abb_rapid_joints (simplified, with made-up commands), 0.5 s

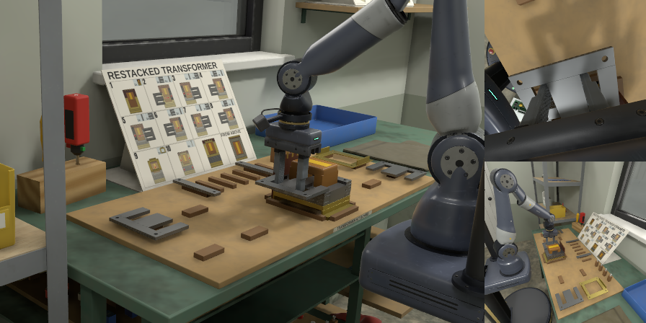R joints -20 19 111 0 51 110, 367 114 964, -1 0 -100, 100 1 -1, 44. Torso joints 517. Base. Camera -356 1169 1375, 60 -75 -28, -77 -64 6
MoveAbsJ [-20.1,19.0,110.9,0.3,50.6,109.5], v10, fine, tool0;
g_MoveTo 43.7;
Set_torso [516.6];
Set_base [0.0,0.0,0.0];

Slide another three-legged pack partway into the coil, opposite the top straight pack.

MoveAbsJ [-16.1,18.2,112.0,0.2,50.3,105.6], v50, fine, tool0;
g_MoveTo 33.8;
